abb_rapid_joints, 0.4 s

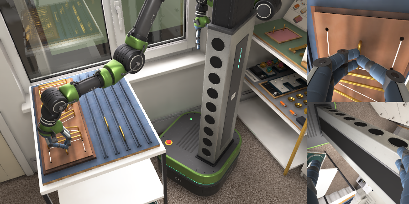R joints 0 -51 143 -160 92 3, 65 -146 910, -65 27 -71, -76 -20 62, 126, tips 0 -75 146, 12 74 147, -12 74 147. L joints 80 29 64 10 -67 158, 189 793 847, -11 -17 -98, 50 84 -20, 0, tips 0 7 144, 12 -6 146, -12 -6 146. Torso joints 661. Base. Camera -614 1145 1754, 49 -56 -67, -78 -62 -5
T_ROB_R: MoveAbsJ [-0.5,-50.9,143.1,-160.4,92.1,2.7], vmax, fine, tool0;
T_ROB_R: g_MoveTo 126.1;
T_ROB_R: Set_thumb [0.0,-74.9,145.6];
T_ROB_R: Set_index [11.5,73.6,146.7];
T_ROB_R: Set_middle [-11.5,73.6,146.7];
T_ROB_L: MoveAbsJ [79.9,29.2,64.5,10.2,-67.1,157.6], vmax, fine, tool0;
T_ROB_L: g_MoveTo 0.0;
T_ROB_L: Set_thumb [0.0,6.6,144.0];
T_ROB_L: Set_index [11.5,-5.8,145.6];
T_ROB_L: Set_middle [-11.5,-5.6,146.4];
Set_torso [661.4];
Set_base [0.0,0.0,0.0];

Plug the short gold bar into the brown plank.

T_ROB_R: MoveAbsJ [-0.2,-51.0,143.2,-160.4,92.3,2.5], vmax, fine, tool0;
T_ROB_L: MoveAbsJ [80.0,28.3,68.6,9.9,-70.7,158.2], vmax, fine, tool0;
T_ROB_L: Set_thumb [0.0,10.2,144.3];
T_ROB_L: Set_index [11.5,-8.8,145.9];
T_ROB_L: Set_middle [-11.5,-8.8,146.6];
Set_base [-0.1,-0.1,0.0];
